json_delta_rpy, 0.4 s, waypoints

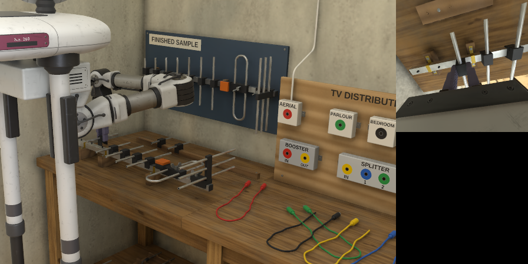R 536 267 101, 0 0 -100, 5 -100 0, 21. Base. Camera -581 -1287 665, 70 66 -27, 69 -72 3

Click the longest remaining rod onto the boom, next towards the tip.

{"arm": {"position": {"x": 0.0, "y": 0.0, "z": -10.0}, "rotation": {"roll": 0.3, "pitch": 0.1, "yaw": -0.1}, "grip": 0.00}, "base": {"forward": 0.0, "left": 0.2, "turn_left": 0.0}}
